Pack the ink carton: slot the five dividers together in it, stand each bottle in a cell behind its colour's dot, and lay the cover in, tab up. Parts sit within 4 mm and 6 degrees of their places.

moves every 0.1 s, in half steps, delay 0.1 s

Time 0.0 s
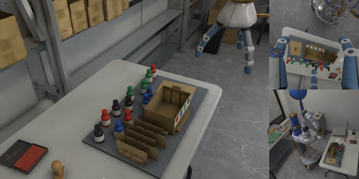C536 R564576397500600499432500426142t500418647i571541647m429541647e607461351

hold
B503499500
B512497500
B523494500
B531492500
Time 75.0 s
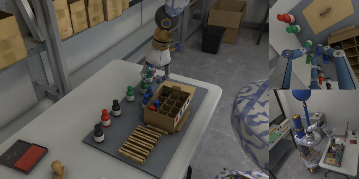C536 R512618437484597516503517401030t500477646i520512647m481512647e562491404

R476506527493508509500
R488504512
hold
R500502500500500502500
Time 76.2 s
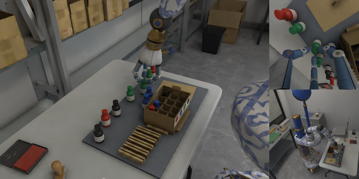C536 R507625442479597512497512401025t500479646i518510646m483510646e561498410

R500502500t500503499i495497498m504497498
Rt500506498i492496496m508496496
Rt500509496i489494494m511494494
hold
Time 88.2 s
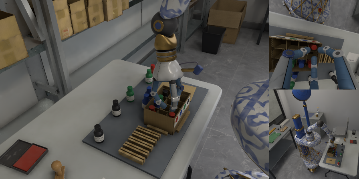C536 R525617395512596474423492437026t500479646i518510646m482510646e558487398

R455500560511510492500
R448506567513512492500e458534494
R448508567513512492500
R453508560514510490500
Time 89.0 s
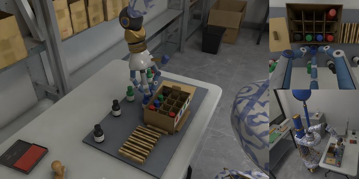C536 R509619417521597487415512449028t500477647i519511646m481511646e545501397

hold
R500502500
hold
hold
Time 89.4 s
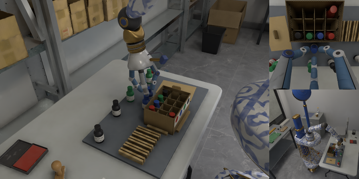C536 R508619418521597487414512450028t500477647i519511646m481511646e545501397

hold
R500514500
R500528500t500503500i498499500m502499500
R502530500t500503499i497498499m503499499
R502520500t500507498i492496497m507496497
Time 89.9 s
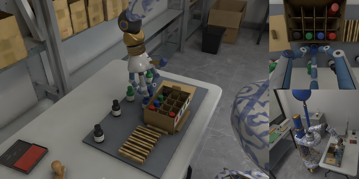C536 R508623418521597487414512449026t500479647i518511646m482511646e544504398

R500510500t500501500i499500500m501500500
Rt500504499i496498499m504498499
Rt500498501i503502502m497501502
Rt500501501i500500502m499500502
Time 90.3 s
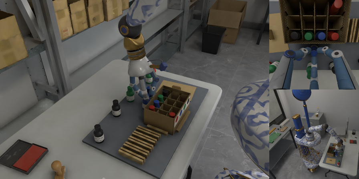C536 R508625418521597487414512449018t500483646i515509645m485509645e543505398

Rt500501500i500499500m500500501
Rt500506498i493496497m507496497
Rt500502500i498499500m502499500
Ri499500500m501499500
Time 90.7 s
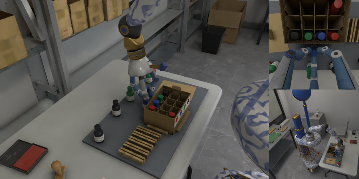C536 R508625418521597487414512449017t500484646i514508646m485509646e543505398

Rt500504498i494497497m506496497
Rt500508496i489493494m512493494
Rt500510495i487492493m513493493
R500496500i488493493
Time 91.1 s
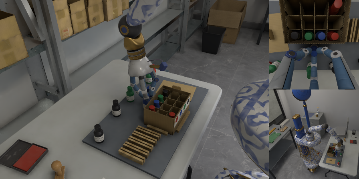C536 R508625418521597487414512449015t500485646i513508646m486508646e543505398

R500480500i489493494
R500462500
R500446500
R502436498500500498500
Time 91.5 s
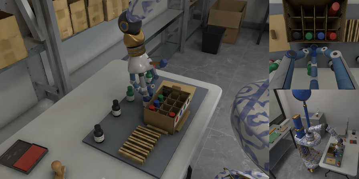C536 R508620418520597487414511450014t500485646i513507645m486508646e545500396

R505432495
R512436490500500500500
R530454476502500502500
R548472460502500502500
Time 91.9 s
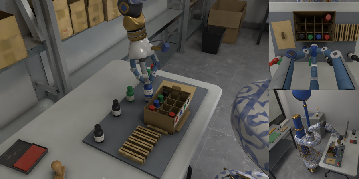C536 R510606416520597488414512450014t500485646i513507645m486508646e551489392

R564486447502500502500
R573498442501500504500
R566504447
R555508455500500502500
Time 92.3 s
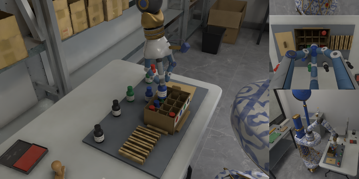C536 R524604404517598490414510450014t500485646i513507645m486508646e560478386

R537508469
R523504483500500500500
R511502493
hold
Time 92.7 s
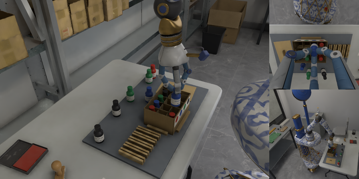C536 R532605398516598490414509450014t500485646i513507645m486508646e562476384

R500500500
hold
R500500500
hold
R500502500
R500510500502500502500
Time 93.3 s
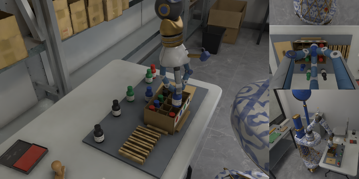C536 R532605398516598490414509450014t500485646i513507645m486508646e562476384

R502520498503500505500
R502532498504500503500
R500540500
R500546500
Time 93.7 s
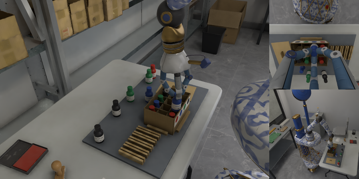C536 R532611398515599492414509450014t500485646i513507645m486508646e560478385

R500550500
R498544502498500498500
R498538502497500493500
R498528502
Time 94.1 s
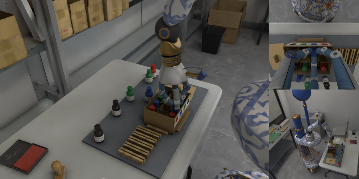C536 R532621398516598491414510450014t500485646i513507645m486508646e554485388

R500518500t500507497i492494496m509495496
R500508502500500500500t500502499i497498499m503498499
R498502502t500499500i501500500m499500500
Rt500499500i501501500m499501500
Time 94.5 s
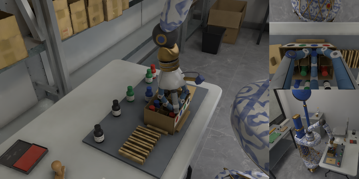C536 R531625399518598491414511450016t500484646i514508646m486508646e550489390

Rt500498500i501501500m498501500
Rt500498500i502501500m497502500
hold
Ri502501500m497502501
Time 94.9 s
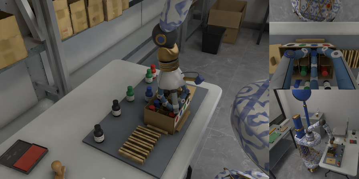C536 R531625399518598491414511450019t500481646i515509646m485508645e550489390

R500496500t500499500i503502500m496503501
R500476500t500498500i504502500m495503501
R500458500i502501500
R496454501t500498500i501501500m499501500
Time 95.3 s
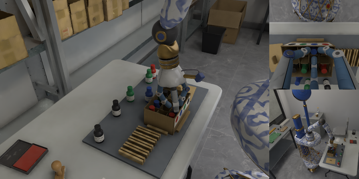C536 R531620399518598491414511450026t500479646i518510646m481511646e553485389

R486462502502502498500i501501500
R463474507507506495500t500499500e486498472
R440486512509508493500i501500501
R419498515509508493500i501500501
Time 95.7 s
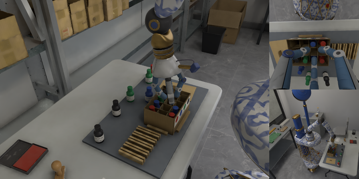C536 R523614400520598494413515454028t500478646i519511646m481512646e551485384

R406506519511510493500t500499500
R400510520511510493500
R402514520511508495500
R402516518513508496500
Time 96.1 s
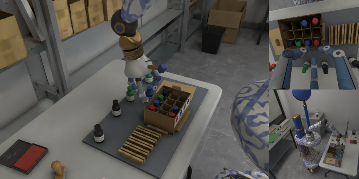C536 R502616405526597500411524461029t500477646i520511647m481512646e539497382

R407516517513508496500
R417516516511508495500
R435514515511508495500
R456510510508506497500
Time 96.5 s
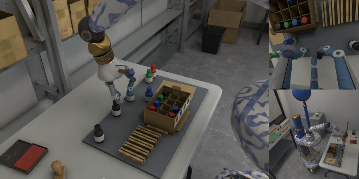C536 R484619409531595506410531469029t500477646i520511647m481512646e529515380

R473506506506504499500
R487504504
hold
R500500500500500500500
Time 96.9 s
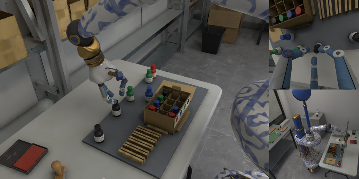C536 R481620410531595508410532472029t500477646i520511647m481512646e527520379

hold
hold
hold
R500516500
R500530500t500502500i497499500m501499500
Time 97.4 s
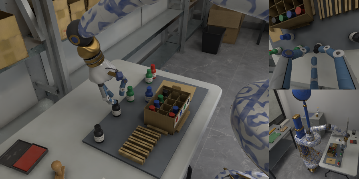C536 R481620410532595508410532472029t500477646i520511647m481512646e527521379

R500530500i497498499m502498500
R500522500t500505498i492496496m506496497
R500512500t500500501i499499500m500499500
Rt500503499i495497499m504498499
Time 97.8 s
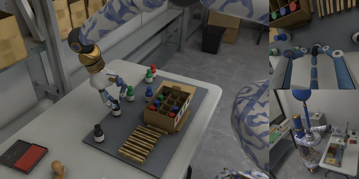C536 R481626410532594508410533472020t500481645i515509645m484509645e526525379

Rt500506498i492496497m508496497
Rt500508497i491495496m509495496
Rt500508497i490494495m510494495
R502492500i490494495
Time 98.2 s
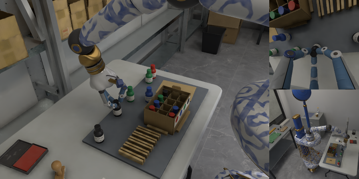C536 R481626410532595508410533472016t500483645i513507645m486508645e526525379

R502480500
R510468501
R522458501m510495495
R542450502500500502500
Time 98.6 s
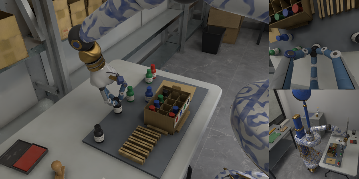C536 R482621410531595508410532472015t500483645i512507645m486508645e528518379

R564448503
R580448505500500502500
R586452506498500502500
R590460507498500502500
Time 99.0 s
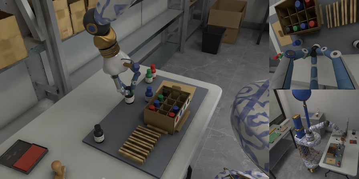C536 R497610411529595508409530472015t500483645i512507645m486508645e538497379

R588470507
R590480507500500502500
R590490507
R590496507498500500500
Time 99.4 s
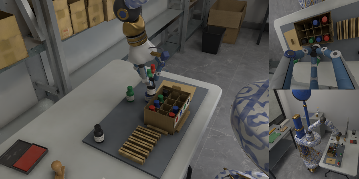C536 R517605412526596508408527471015t500483645i512507645m486508645e549484379

R586502506498500502500
R578504507
R566506505
R550506503498500502500
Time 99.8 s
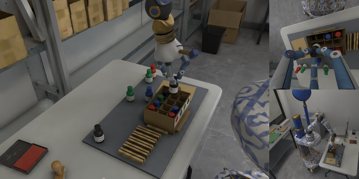C536 R533605413525597507408526471015t500483645i512507645m486508645e556479379

R532502503
R518502501
R506502501
hold
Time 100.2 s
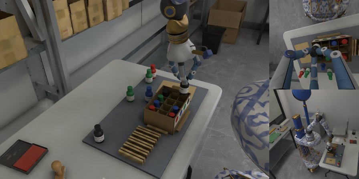C536 R541606413524597506408524471015t500483645i512507645m486508645e559477381

hold
hold
R498510498502500498500
R498524498
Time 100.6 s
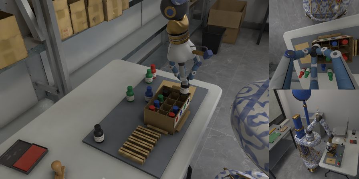C536 R541607413524597506408525471015t500483645i512507645m486508645e558477381

R498534498502500498500
R500540500e469524502
R500546500
R498548500500500498500
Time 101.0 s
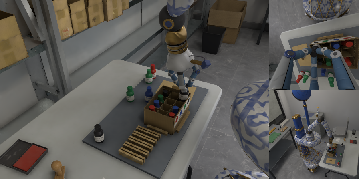C536 R541616413526596507408527471015t500483645i512507645m486508645e552483382

R496544499503500494500
R496536497503500490500
R496526497503500492500
R498518500t500505498i492497496m507496497
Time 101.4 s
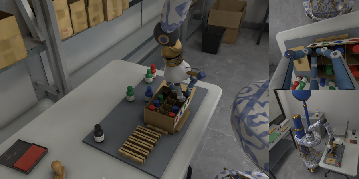C536 R540624413531595509410532472015t500484645i512507645m486508645e544491382

R498510500500500498500t500501500i497499499m502499499
R498502500t500499500i501500500m499500500
R498502498t500499500m499501500
Ri501501500
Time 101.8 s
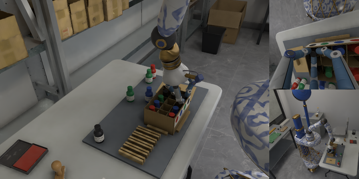C536 R540625413532594509410533472016t500482646i513507645m486507644e543492382

hold
hold
Rm499502501
R500494500t500498500i502502501m497503501
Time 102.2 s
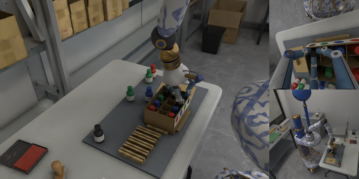C536 R540625413532594509410533472017t500482645i513507645m485507644e543492382

R500484500i502503501
R500474500
R500466500t500499500i502502500
R489468505498498502500t500499501i503501501m499500501
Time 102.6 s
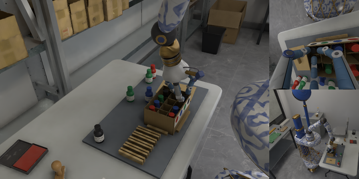C536 R539620413532594509410533472023t500480645i515510645m483510645e546488381

R474476510493496503500t500498501i503501501m499501501
R453486520489494505500i503501501m498501501
R429494528487492504500
R410500536485490506500t500499500
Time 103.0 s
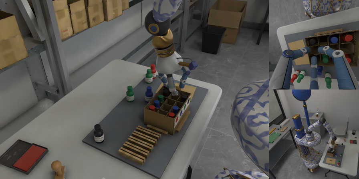C536 R529616417529596504410528466027t500478646i519511646m481511646e547489386

R402504538485490506500
R399506540487490506500
R402508538487490506500
R410510536487492508500
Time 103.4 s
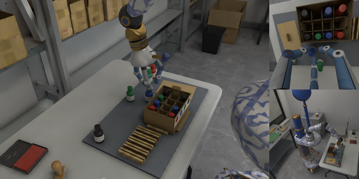C536 R507617425525597495413521456028t500478646i519511646m481511646e543503395

R425510532487492508500
R445508520489492507500
R464504513493494505500
R480502509
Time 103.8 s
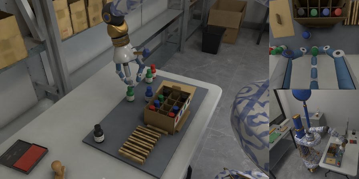C536 R494619430522597488414513450028t500478646i519511646m481511646e539516400

R493502505
R498502500
hold
hold
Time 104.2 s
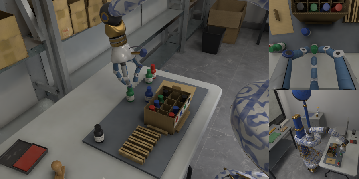C536 R493619430521597488414512450028t500478646i519511646m481511646e539517401

hold
R500516500498500500500
R500530500t500502500i498499500m502499500
R500528500t500502499i497498499m503499499
R500518500t500506498i492496497m507496497
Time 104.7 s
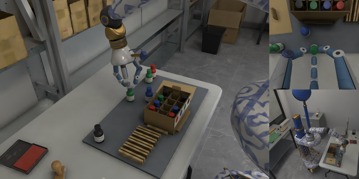C536 R493623430521597487414512450028t500478646i519511646m481511646e539520401

R502510500t500501500i499500500m501500500
Rt500503499i496498498m504498498
R500500500t500506498i492495497m508495497
Rt500509496i489493494m511493494
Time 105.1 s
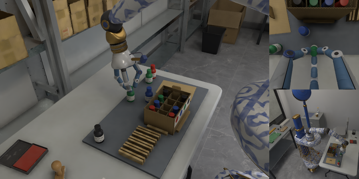C536 R493625431521597487414512450018t500482645i514508645m486509645e538522402

Rm509494496
R500496500t500508497i491495495m509495496
R500480500
R504460499
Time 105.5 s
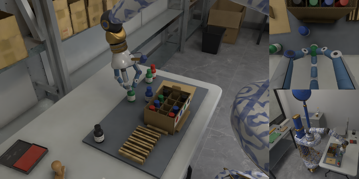C536 R493625431521597487414512450014t500483645i512507644m487508645e539521401

R515442492
R527434484502500502500
R546434474
R564440465500500502500
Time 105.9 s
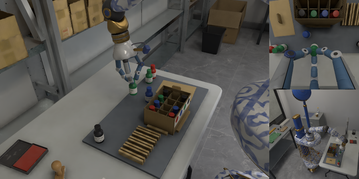C536 R497612428520597488414511450014t500484645i512507644m487508645e544504399

R573454458500500502500
R577470456
R577484456500500500500
R579494457
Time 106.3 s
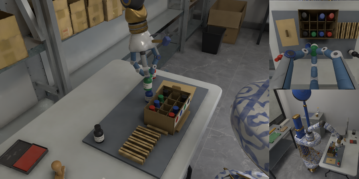C536 R513604419518598489414510450014t500484645i512507644m487508645e555487393

R577500458500500500500e532454472
R572504460502500500500
R564506465
R552506473500500502500
